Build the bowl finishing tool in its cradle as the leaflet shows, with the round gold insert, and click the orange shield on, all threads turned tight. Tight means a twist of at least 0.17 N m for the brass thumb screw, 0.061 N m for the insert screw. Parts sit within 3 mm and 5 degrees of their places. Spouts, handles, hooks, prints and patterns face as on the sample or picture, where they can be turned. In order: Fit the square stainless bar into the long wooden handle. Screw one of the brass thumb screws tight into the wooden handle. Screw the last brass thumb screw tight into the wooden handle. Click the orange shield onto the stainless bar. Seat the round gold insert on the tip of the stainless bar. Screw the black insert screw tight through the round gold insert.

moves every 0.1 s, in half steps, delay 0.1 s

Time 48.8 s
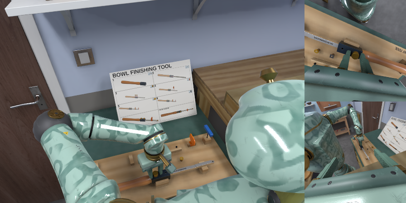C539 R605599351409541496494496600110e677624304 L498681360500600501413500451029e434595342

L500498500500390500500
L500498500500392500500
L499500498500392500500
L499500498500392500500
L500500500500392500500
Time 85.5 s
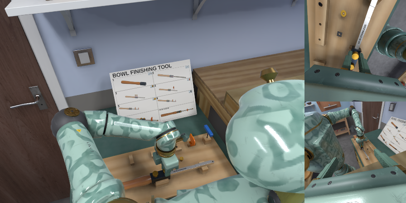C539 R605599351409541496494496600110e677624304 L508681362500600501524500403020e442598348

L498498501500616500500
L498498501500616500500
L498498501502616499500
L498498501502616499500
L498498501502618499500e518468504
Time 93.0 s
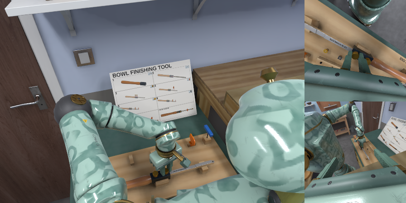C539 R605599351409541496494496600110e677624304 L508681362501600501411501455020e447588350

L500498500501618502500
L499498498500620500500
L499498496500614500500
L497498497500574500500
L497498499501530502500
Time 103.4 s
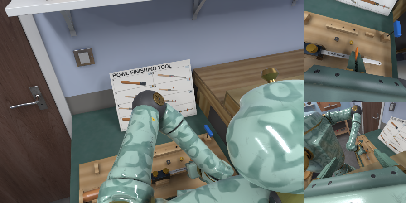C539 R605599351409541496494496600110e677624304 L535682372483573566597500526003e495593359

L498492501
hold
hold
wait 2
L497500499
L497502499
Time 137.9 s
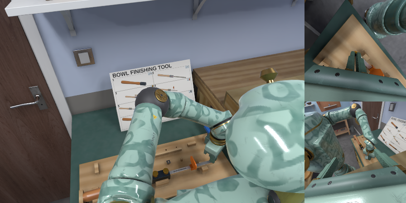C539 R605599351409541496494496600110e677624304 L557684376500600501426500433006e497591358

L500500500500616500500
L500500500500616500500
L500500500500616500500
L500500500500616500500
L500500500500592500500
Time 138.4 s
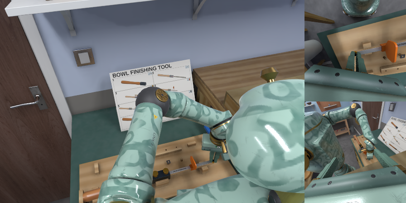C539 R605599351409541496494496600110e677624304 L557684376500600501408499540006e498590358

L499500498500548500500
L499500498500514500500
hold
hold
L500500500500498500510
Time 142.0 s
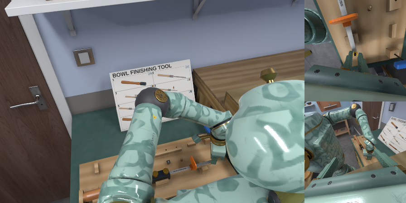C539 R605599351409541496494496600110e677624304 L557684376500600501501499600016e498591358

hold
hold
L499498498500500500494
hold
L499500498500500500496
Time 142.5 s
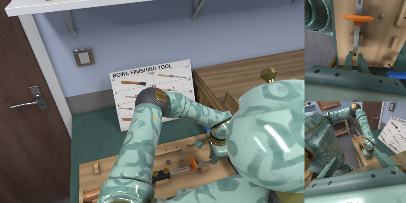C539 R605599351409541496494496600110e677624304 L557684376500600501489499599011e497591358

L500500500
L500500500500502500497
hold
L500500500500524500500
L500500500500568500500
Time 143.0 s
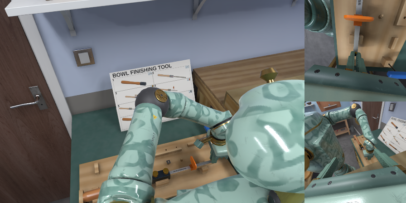C539 R605599351409541496494496600110e677624304 L557684376500600501490499600006e497591358

L499500498500602500500
L499500498500616500500
L500500500500616500500
L500500500500618500500
L500500500500618500500
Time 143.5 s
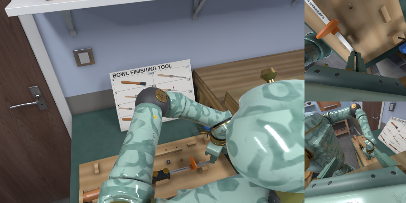C539 R605599351409541496494496600110e677624304 L557684376499600501567500574006e497591358

L500500500500616500500
L499500498499616498500
L499500498499616498500
L500500500502616499500
L500500500502616499500
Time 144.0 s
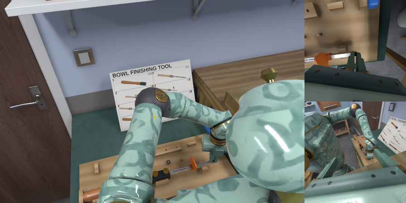C539 R605599351409541496494496600110e677624304 L557684376500600501598500479006e497591358

L500500500500618500500
L500500500500616500500
L500500500500616500500
L500500500500618500500
L499500498500618500500
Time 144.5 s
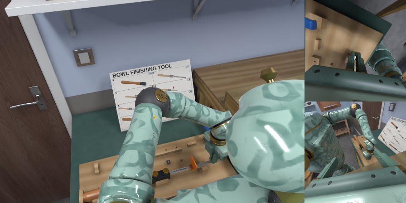C539 R605599351409541496494496600110e677624304 L557684376499600501521501402006e497591358

L499500498500616500500
L500500500500616500500
L500500500500616500500
L500500500500618500500
L500500500500616500500
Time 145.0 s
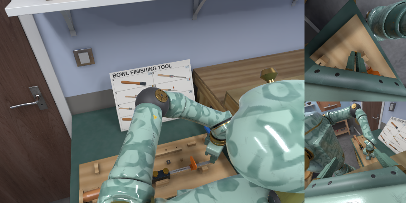C539 R605599351409541496494496600110e677624304 L557684376500600501433501426006e497591358

L500500500500616500500e504496499
L500500500500616500500
L500500500500618500500
L499500498500616500500
L499500498500590500500
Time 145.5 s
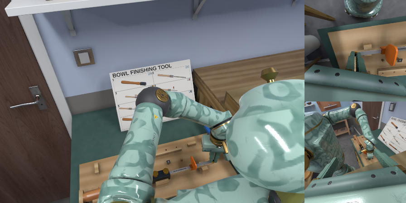C539 R605599351409541496494496600110e677624304 L557684376500600501402499521006e498590358

L500500500500548500500
hold
hold
hold
L500500500500500500510
hold
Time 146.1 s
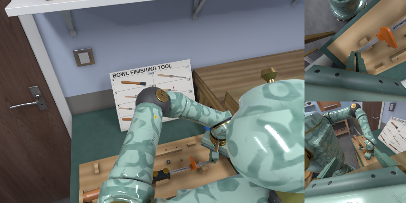C539 R605599351409541496494496600110e677624304 L557684376500600501419499559006e498590358

hold
hold
L499502498
hold
L499498498500476500500
L500498500500432500500
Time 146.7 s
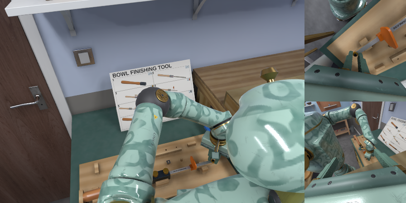C539 R605599351409541496494496600110e677624304 L557684376500600501419499559016e498590358

L500498500500398500500
L500498500500386500500
L499498498500384500500
L499498498500384500500
L499498498500386500500
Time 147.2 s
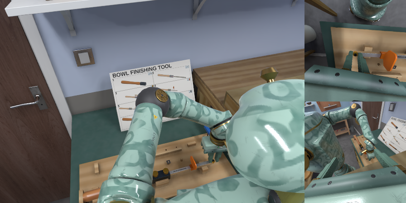C539 R605599351409541496494496600110e677624304 L557684376500600501402500480016e498591358

L500500500500386500500e499494498
L500500500500386500500
L500498500500384500500
L499498498500384500500
L499500498500386500500
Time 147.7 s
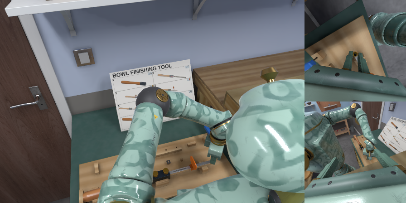C539 R605599351409541496494496600110e677624304 L557684376500600501477501403016e498590358

L500500500500386500500
L500498500500386500500
L500498500500384500500
L499500498500384500500
L499500498500386500500
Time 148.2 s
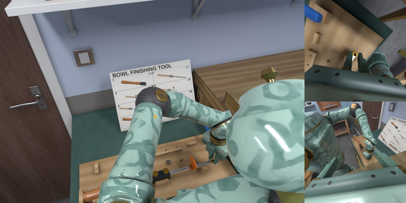C539 R605599351409541496494496600110e677624304 L557684376500600501564501423016e498590358

L500500500500386500500
L500498500500386500500
L498500501500384500500
L497500499500386500500
L499500498500384500500e508496499
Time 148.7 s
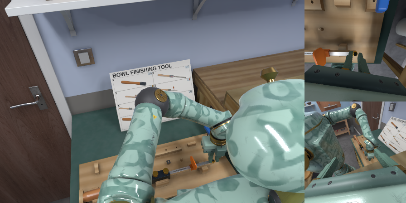C539 R605599351409541496494496600110e677624304 L557684376500600501599500515016e497591358

L499500498498384501500
L500500500498386501500
L500500500500386500500
L499500498500386500500
L499500498500410500500
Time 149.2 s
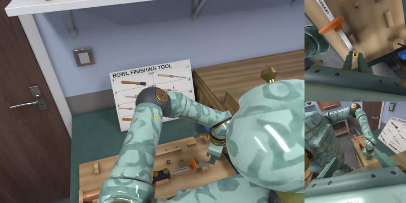C539 R605599351409541496494496600110e677624304 L557684376500600501538499592016e498590358

L499498498500452500500
hold
L500498500
L500500500500502500484
hold
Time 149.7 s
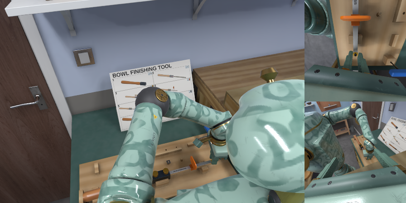C539 R605599351409541496494496600110e677624304 L557684376500600501498499600016e498590358

hold
hold
L499500498500524500500
L499500498500568500500
L500500500500602500500
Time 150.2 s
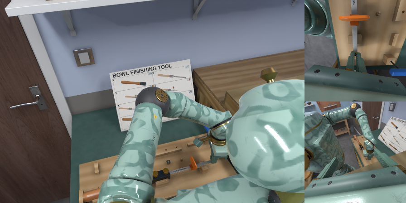C539 R605599351409541496494496600110e677624304 L557684376500600501504499600006e498590358

L500500500500614500500
L500500500500614500500
L500500500500614500500
L500500500502614499500
L500500500502614499500
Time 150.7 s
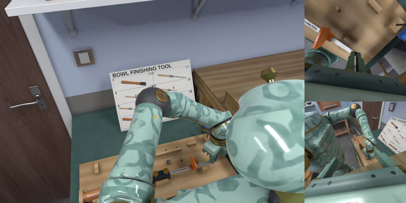C539 R605599351409541496494496600110e677624304 L557684376500600501585500553006e498591358

L500500500500616500500
L500500500500614500500
L500500500500616500500
L500500500500616500500
L499500498500614500500
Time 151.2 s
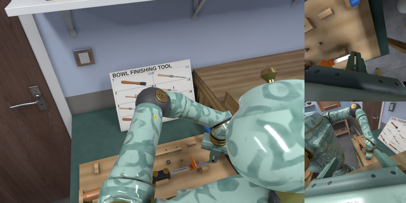C539 R605599351409541496494496600110e677624304 L557684376499600501584501445006e498591358

L499500498500614500500
L500500500500614500500
L500500500499616498500
L500500500499616498500
L500500500500614500500
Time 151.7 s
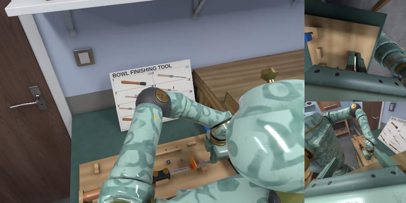C539 R605599351409541496494496600110e677624304 L557684376500600501507501400006e498591358

L499500498500614500500
L499500498500616500500
L500500500500616500500
L500500500500616500500
L500500500500616500500
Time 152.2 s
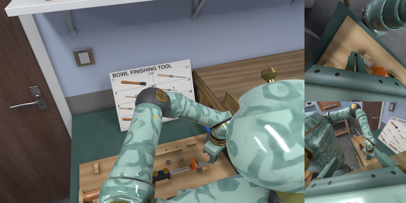C539 R605599351409541496494496600110e677624304 L557684376500600501418500443006e498591358

L500500500500616500500
L500500500500616500500
L499500498500616500500
L499500498502592499500
L497500499502548499500
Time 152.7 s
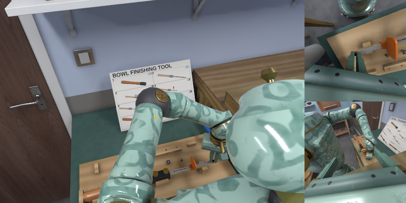C539 R605599351409541496494496600110e677624304 L557684376499600501408499540007e498591358

L498500501500514500500
hold
hold
L499500498
L499500498500500500512
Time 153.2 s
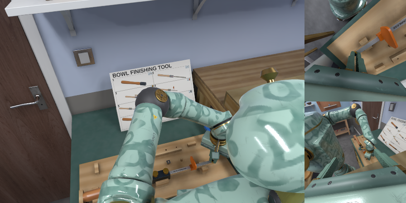C539 R605599351409541496494496600110e677624304 L557684376500600501419499559006e497591358

hold
hold
L500500500
hold
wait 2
L499484498e501482497
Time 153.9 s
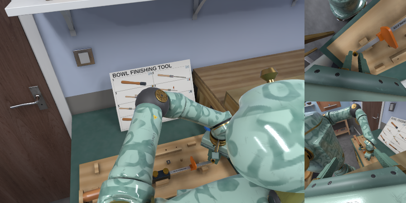C539 R605599351409541496494496600110e677624304 L557684376500600501419499559018e497591358

L499468498502500499506
L496444495506500494500
L492428490515500488517
L487416488526500482500
L486414484530500477505
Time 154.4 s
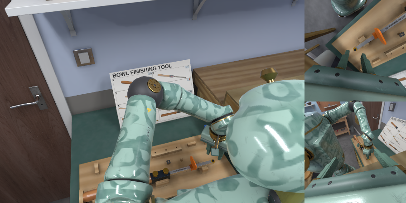C539 R605599351409541496494496600110e677624304 L556672375505599509419499559035e493581357

L489432483524500479500
L493456486514500486500
L498480494507500495500
hold
L500500500500500500500
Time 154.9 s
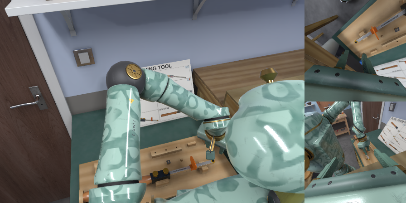C539 R605599351409541496494496600110e677624304 L554659372518595524419501559040e483567353

L497500499
hold
hold
hold
hold
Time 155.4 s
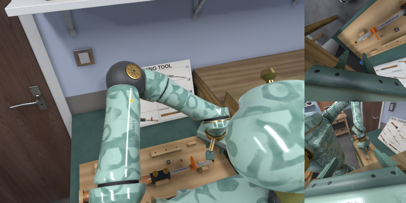C539 R605599351409541496494496600110e677624304 L554660372518595524419501559040e483567353

hold
hold
hold
hold
hold
